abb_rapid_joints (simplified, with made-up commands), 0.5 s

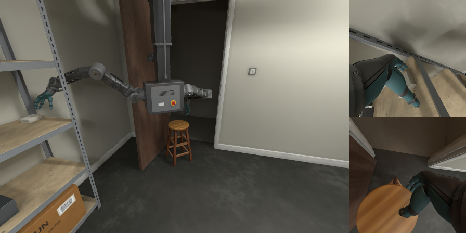R joints 47 69 -66 91 -101 74 -95, 475 -399 664, -27 59 -76, 33 -69 -65, 62, tips 15 8 124, 21 85 126, 4 85 125, -12 86 122. L joints 9 136 -70 71 125 -37 6, 123 933 1019, -40 18 -90, -46 -89 3, 96, tips 15 8 124, 21 -102 125, 4 -103 125, -13 -103 122. Torso joints 200. Base. Camera -1270 327 1397, 87 -30 -38, -33 -95 -1
T_ROB_R: MoveAbsJ [47.4,68.6,-66.2,90.5,-101.5,73.5,-95.5], v10, fine, tool0;
T_ROB_R: g_MoveTo 62.5;
T_ROB_R: Set_thumb [14.9,7.7,124.3];
T_ROB_R: Set_index [21.0,85.3,125.6];
T_ROB_R: Set_middle [3.7,85.2,125.2];
T_ROB_R: Set_ring [-12.4,85.6,121.9];
T_ROB_L: MoveAbsJ [9.4,136.4,-70.1,70.6,125.2,-36.5,6.1], v10, fine, tool0;
T_ROB_L: g_MoveTo 95.9;
T_ROB_L: Set_thumb [15.1,8.5,124.2];
T_ROB_L: Set_index [20.8,-102.3,125.4];
T_ROB_L: Set_middle [3.6,-102.6,125.1];
T_ROB_L: Set_ring [-12.9,-102.8,122.0];
Set_torso [200.4];
Set_base [0.0,0.0,0.0];

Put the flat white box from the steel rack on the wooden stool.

T_ROB_R: MoveAbsJ [47.4,68.6,-66.2,90.4,-101.5,73.5,-95.5], v10, fine, tool0;
T_ROB_R: g_MoveTo 62.8;
T_ROB_R: Set_thumb [15.0,7.8,124.4];
T_ROB_R: Set_index [21.0,85.9,125.6];
T_ROB_R: Set_middle [3.7,85.3,125.2];
T_ROB_R: Set_ring [-12.4,85.8,121.9];
T_ROB_L: MoveAbsJ [1.1,131.9,-74.0,62.1,119.3,-27.1,12.5], v150, fine, tool0;
T_ROB_L: Set_thumb [15.2,8.4,124.3];
T_ROB_L: Set_index [20.9,-102.7,125.1];
T_ROB_L: Set_middle [3.7,-102.3,125.5];
T_ROB_L: Set_ring [-12.9,-103.0,122.0];
Set_base [-0.1,-0.1,0.0];
